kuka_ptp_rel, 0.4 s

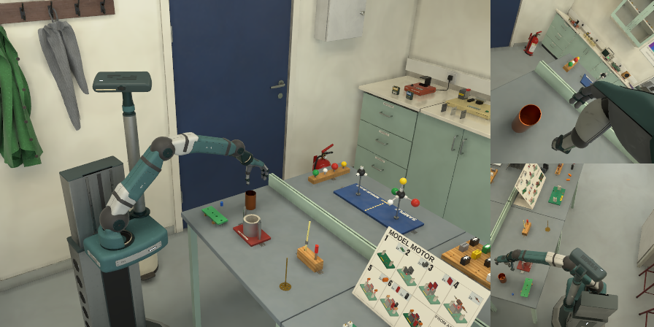R joints -82 36 74 32 0, 140 693 192, 1 3 -100, 14 99 3, 74, tips 15 2 124, 24 91 125, 6 91 125. Torso joints 584. Base. Camera 1580 -633 1281, -67 59 -46, 65 76 1

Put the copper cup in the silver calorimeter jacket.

PTP_REL {A1 -2.74, A2 5.51, A3 -4.00, A4 0.27, A5 0.13}
GRIP(74.7)
